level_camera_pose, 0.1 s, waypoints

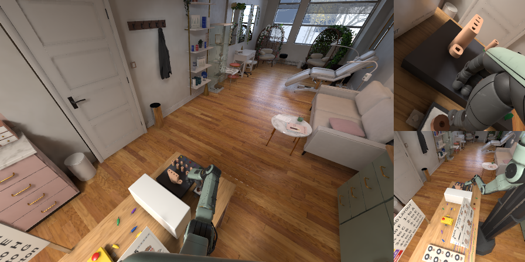R -19 921 515, -1 100 0, -82 -1 58, 37, tips 17 31 148, 31 87 150, 9 87 150, -14 49 80. Base. Head -86 40. Camera 1818, 0 64 76, 100 0 0
R495730379499600500418499558037t500500500i500500500m500500500r500500500 B500500500 E500500

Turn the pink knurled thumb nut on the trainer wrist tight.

R499732377500600501418499558044t500496501i500504501m500502501r500500499
